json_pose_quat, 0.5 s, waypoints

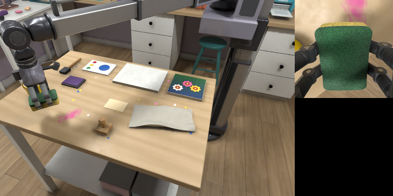R 612 933 860, 0 0 -100, -73 69 0, 51, tips 18 -33 147, 18 34 147, -18 35 147, -18 -33 147. Camera 72 1314 1340, 24 -71 -66, -94 -33 1
{"arm": {"position": [0.612, 0.933, 0.860], "rotation": [0.000, -0.396, 0.918, 0.002], "gripper": 0.051, "thumb": [0.018, -0.033, 0.147], "index": [0.018, 0.034, 0.147], "middle": [-0.018, 0.035, 0.147], "ring": [-0.018, -0.033, 0.147]}}

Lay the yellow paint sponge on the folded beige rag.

{"arm": {"position": [0.436, 0.867, 0.862], "rotation": [0.000, -0.286, 0.958, 0.002], "gripper": 0.036, "thumb": [0.018, -0.031, 0.146], "index": [0.018, 0.029, 0.146], "middle": [-0.018, 0.031, 0.147], "ring": [-0.018, -0.029, 0.146]}}
